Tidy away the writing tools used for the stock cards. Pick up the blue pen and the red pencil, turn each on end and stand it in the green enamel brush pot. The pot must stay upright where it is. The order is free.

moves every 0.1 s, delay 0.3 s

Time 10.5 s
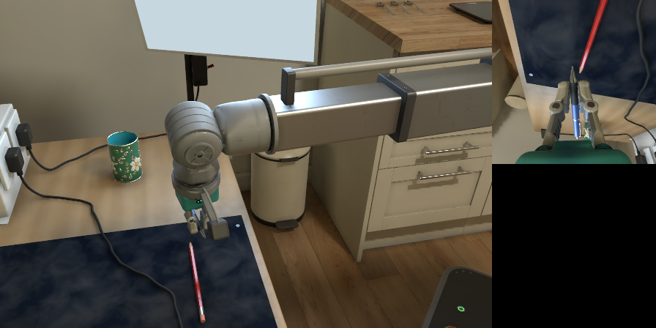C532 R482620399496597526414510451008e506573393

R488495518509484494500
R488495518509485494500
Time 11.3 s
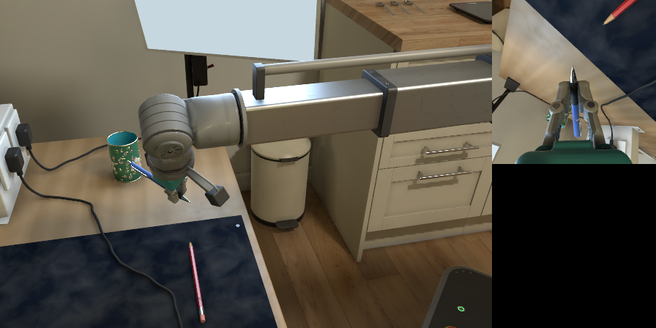C532 R471616414495588548450539423008e497573398

R489492516509486490500
R489492516508487490500
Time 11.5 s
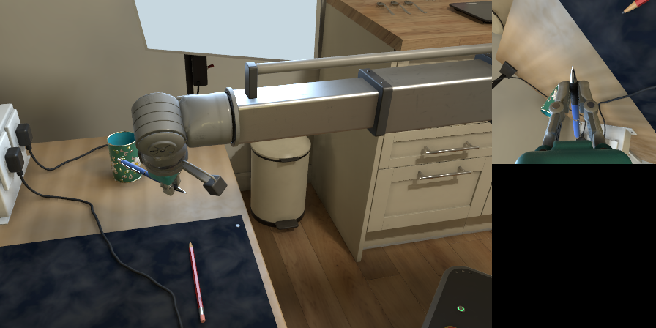C532 R469614418495585553461547421008e494573399

R489492516508487489500
R490491516509487489500
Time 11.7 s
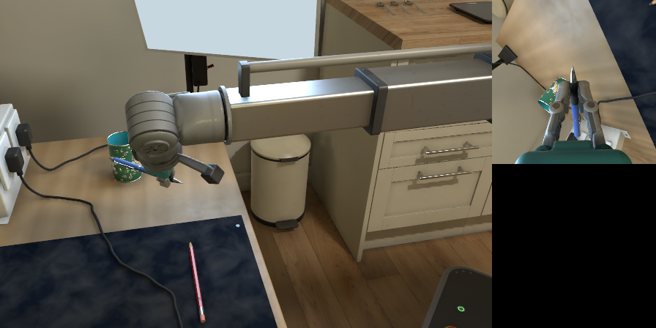C532 R466613422495581558473555421008e492573400

R490490516509488489500
R489490516509488488500
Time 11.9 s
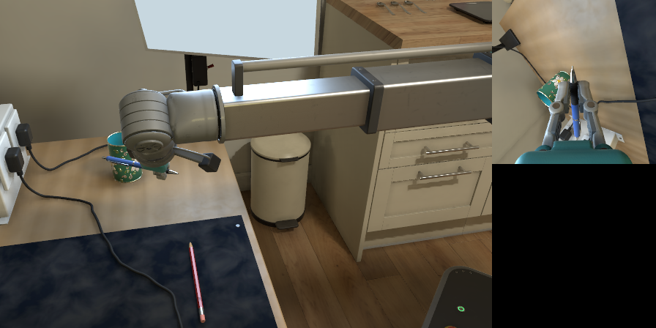C532 R464611425496578562486561422008e489573401

R489490515509489488500
R490490514509489487500
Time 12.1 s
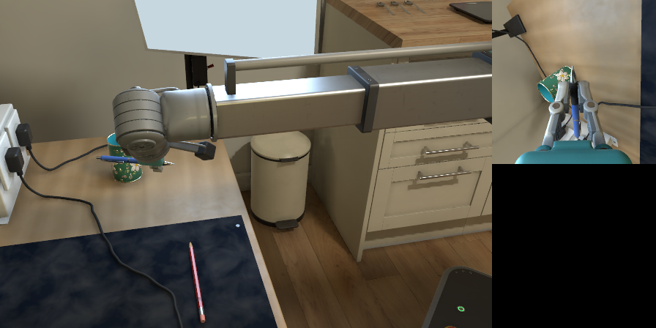C532 R462609429496574567499567426008e487573402

R491490514508489487500
R491489514508490487500
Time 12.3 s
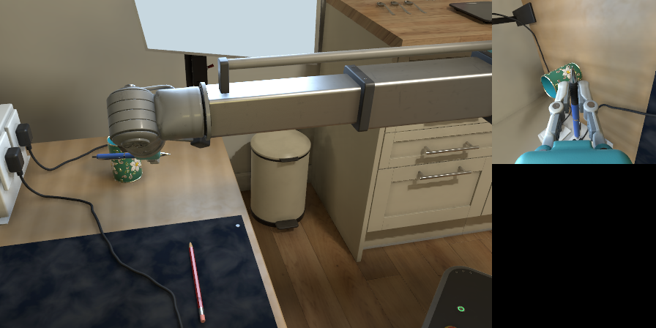C532 R459607433497570571512571431008e484573403

R490489514509490486500
R490489514509490486500
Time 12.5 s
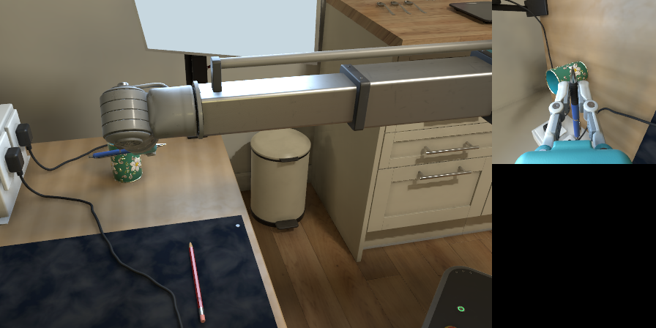C532 R457605436497566575525573437008e482573404

R490489514508491485500
R491488513508492485500
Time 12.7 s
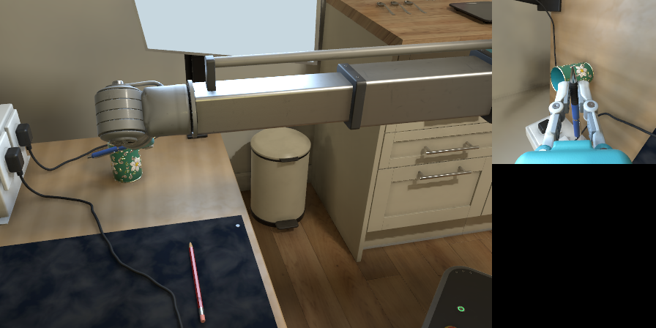C532 R455603439498561579536574443008e480573405

R491488512508492485500
R491488512508492485500
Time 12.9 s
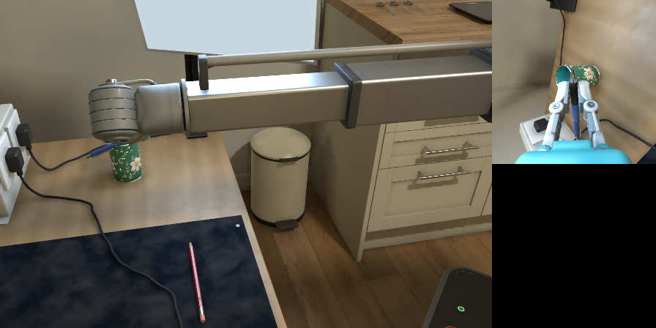C532 R453601442498557582549572451008e477573407

R491488512508493484500
R491488512508494484500
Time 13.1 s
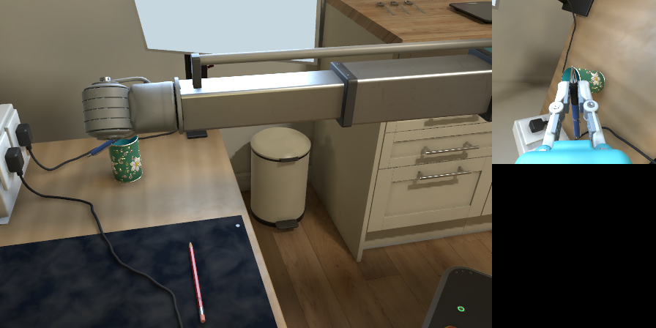C532 R451598445500552586560569459008e475573408

R491487512508494484500
R491487511508494484500
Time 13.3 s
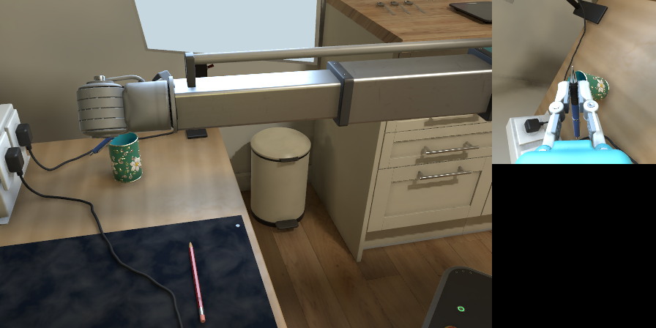C532 R449596447500547588570563466008e473573409

R491487510508495484500
R491487510507495483500
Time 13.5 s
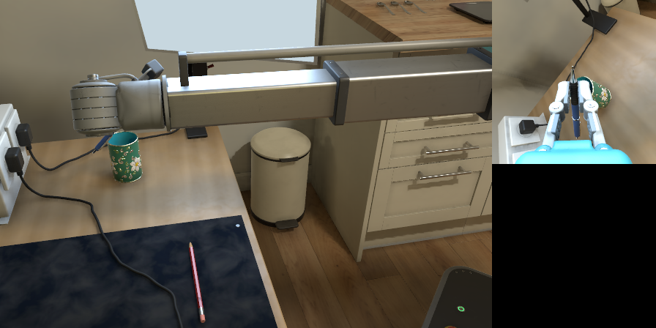C532 R447593450502541591578556473008e470573410

R491487510507496483500
R492487510507497483500
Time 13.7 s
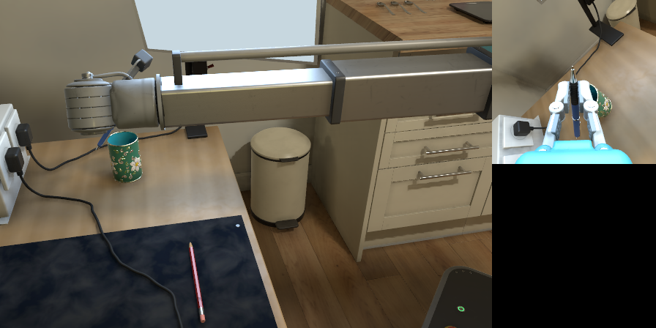C532 R445591452502536593586547480008e468573411

R492487509507497483500
R492486508507497483500
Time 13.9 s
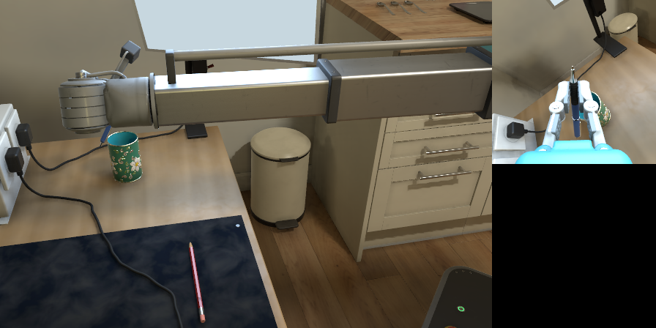C532 R443588454504531595592536485008e465573412

R492488507506498484500
R494490506505499487500
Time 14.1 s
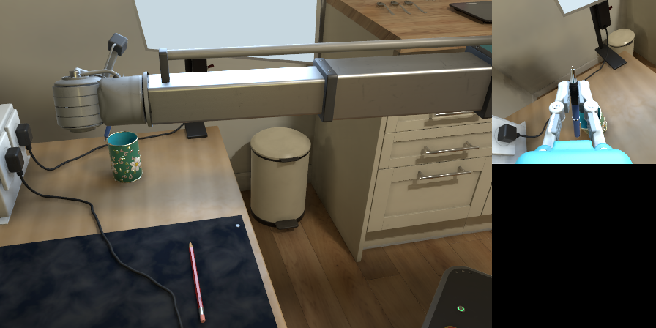C532 R441585457505525597596525488008e463573414

R496492505504499491500
R497494503503499494500
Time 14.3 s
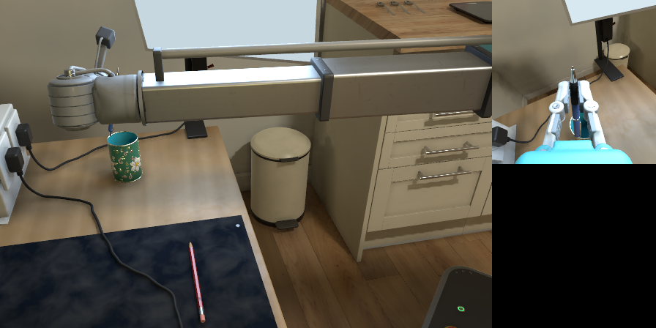C532 R440583458506520598599513491008e460573414

R498497501501500497500
hold
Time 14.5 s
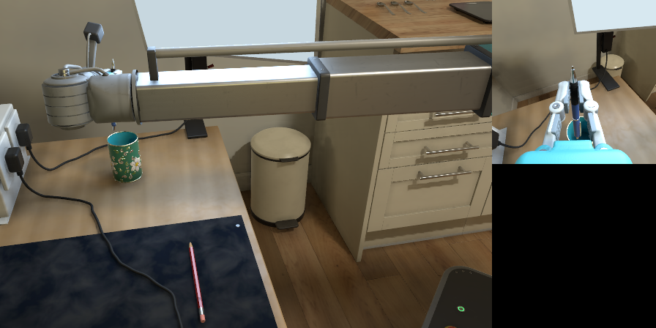C532 R438581459507516598600504492008e459573415

hold
R501500500500500500500
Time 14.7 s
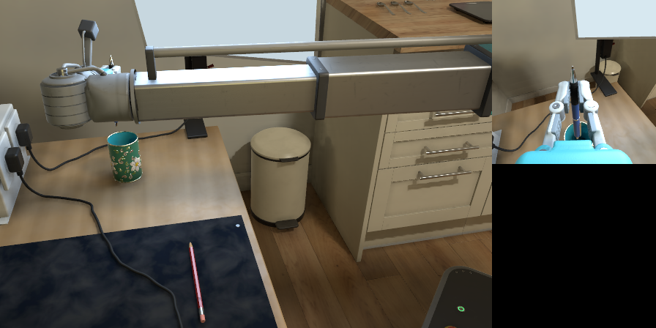C532 R438580460507514599600500493008e459573415

hold
hold
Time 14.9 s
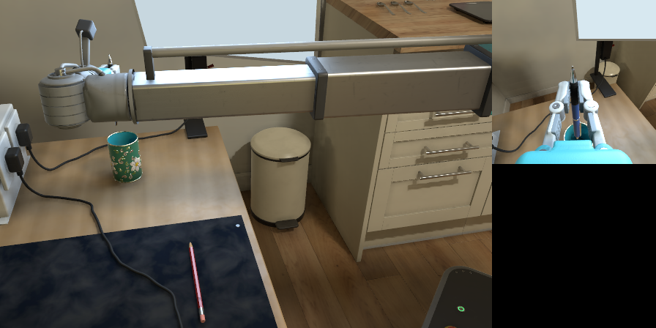C532 R438580460507514599600500493008e458573415

R500501500
R500506500e500507500
R500514500e500514500
R500521500e500520500
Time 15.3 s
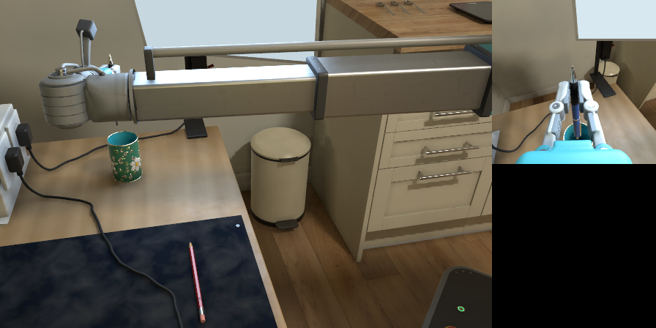C532 R438580460507514599600500493008e459573415

R500526500e500522501
R500529500e500523501
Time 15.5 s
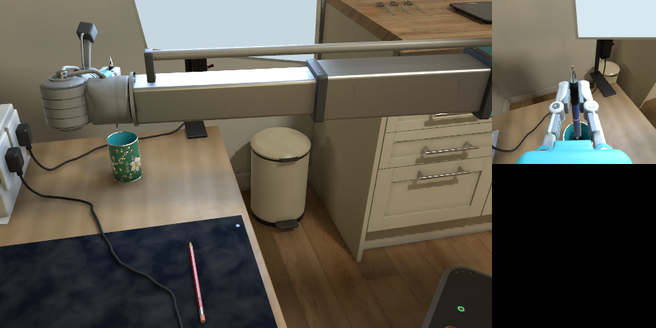C532 R438583460507514599600500493008e459576415

R500527500e500522501
R500526500e500522501
